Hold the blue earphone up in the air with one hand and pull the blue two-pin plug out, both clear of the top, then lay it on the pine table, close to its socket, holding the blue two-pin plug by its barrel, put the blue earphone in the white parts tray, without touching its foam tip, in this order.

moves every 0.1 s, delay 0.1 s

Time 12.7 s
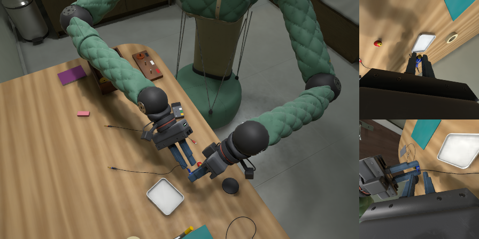C555 R505679330548556433423564498022e403648470 L507682324435574484457447427015e632680413

R502501495
R501500498
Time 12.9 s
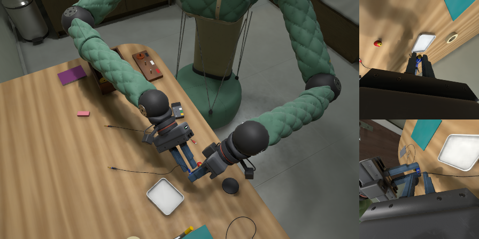C555 R506680329548556433423564498022e404648469 L506681324435574484457447427015e632680413

L499498501
hold
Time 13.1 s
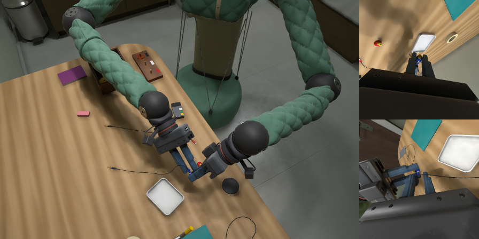C555 R506680329548556433423564498022e404648469 L506681324435574484457447427015e632680413

R500498502500500499495
hold
hold
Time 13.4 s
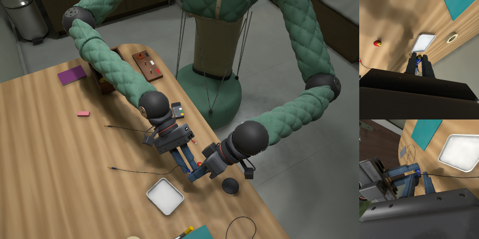C555 R506680329549556433424565498017e404649469 L506681324435574484457447427015e632680413

R500498502500500500495
hold
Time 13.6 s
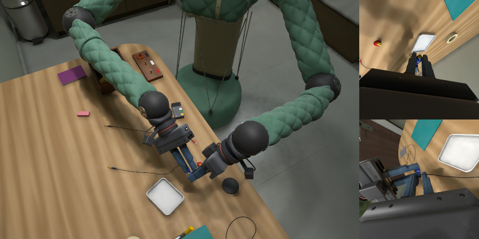C555 R506680329549556433424565498012e404649469 L506681324435574484457447427015e632680413

R499498502500500500497
hold
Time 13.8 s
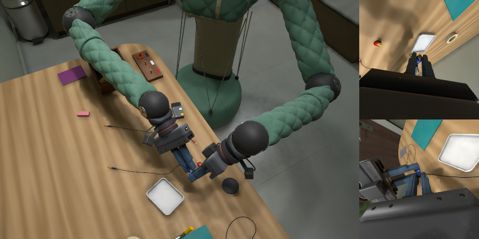C555 R506680329549556433424565498008e404648469 L506681324435574484457447427015e631680413

R500498501500500500497
hold
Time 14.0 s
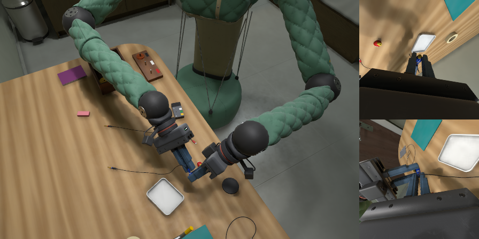C555 R506680329549556433424565498004e404648469 L506681324435575484457447427015e632680413

hold
hold
hold
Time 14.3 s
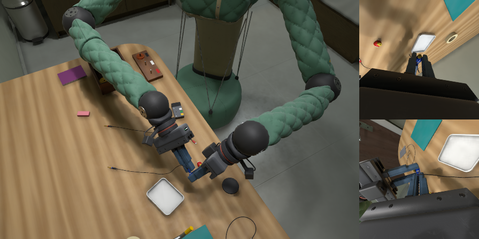C555 R506680329549556433424564498004e404648469 L506681324435575484457447427015e632680413

R500497503
R499497504
R498496506
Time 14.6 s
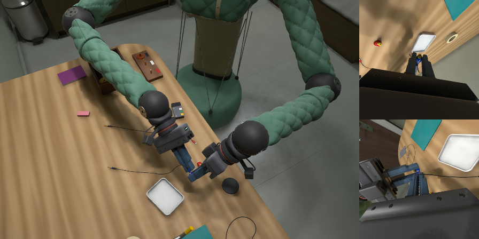C555 R505680330548556433424564498004e404648469 L506681325435574484457447427015e632680413

R497495508
R496494510 L500499501500499500500
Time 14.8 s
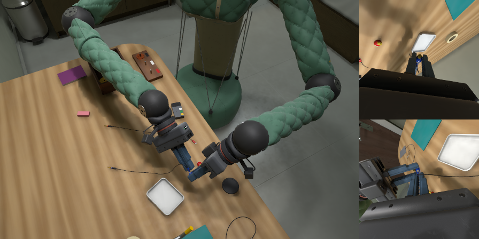C555 R505679331549556433424565498004e403648470 L506681324435574484457447427015e632680413

R496493511
R497495508 L500498501
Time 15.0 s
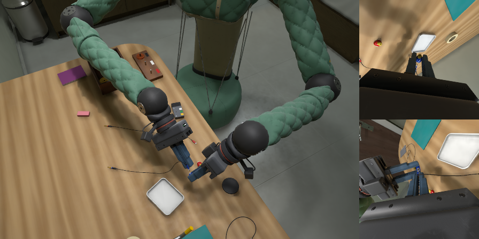C555 R504678333549556433424565498004e401648471 L506682325435574484457447427015e632680413

R498497504
hold
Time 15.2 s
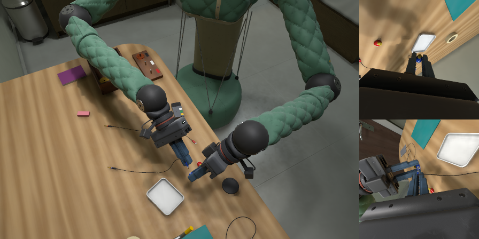C555 R504678333549556433424565498004e401648471 L506682324435574484457447427015e632680413

hold
R499497504505500496500 L505494503500500495500
R498497505511501491500 L511491504500500489500
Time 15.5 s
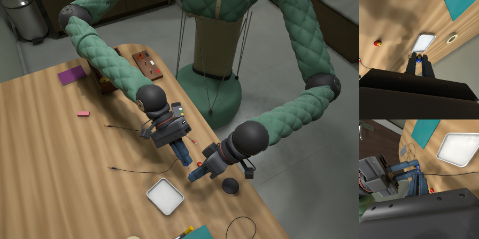C555 R504678333549556433424565499004e401648472 L507682324436575484457447427015e632679413

R498499504513501489500 L513492504500500486500
R500505501514501490500 L512499503500500487500
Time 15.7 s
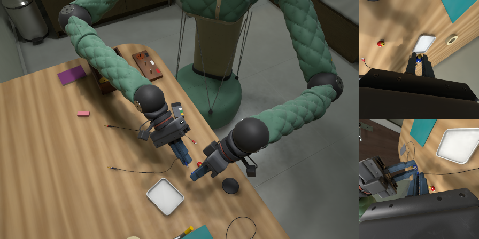C555 R503678334553558438429571506004e401648471 L509680325443580484452451427015e632675411

R502509497514501490500 L512504502500500487500
R504513495514501491500 L512505501500499487500
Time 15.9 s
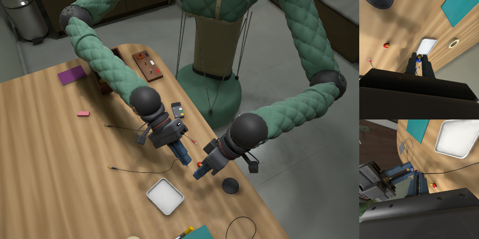C555 R504680333558560445436575516004e403650470 L513681325453587484447457427015e633672410

R505516494515502491500 L511507502500499486500
R505518493515502492500 L510506502500500486500
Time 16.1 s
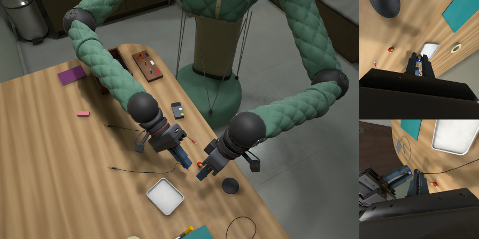C555 R505684332561562451442577525004e407652468 L515683325462591483444463426015e632670409

R504521492515502492500 L508504502500500489500
R505522493515502493500 L506501502500500492500
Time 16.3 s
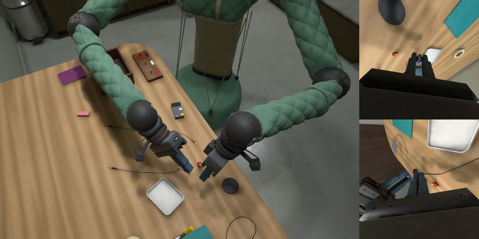C555 R506688330565563458447577534004e411655466 L517684325469594483441467426015e631667407

R504521495514502494500 L504500502501500495500
R503519497512502495500
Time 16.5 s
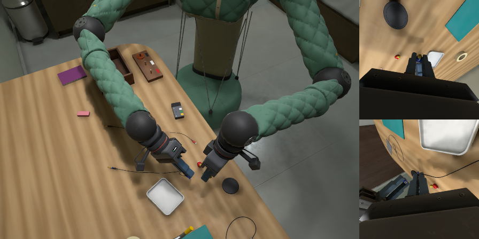C555 R507693328567565464451576543004e416657464 L518684326473595484439470426015e631666407

R501517499508502497500
R500514500504501498500
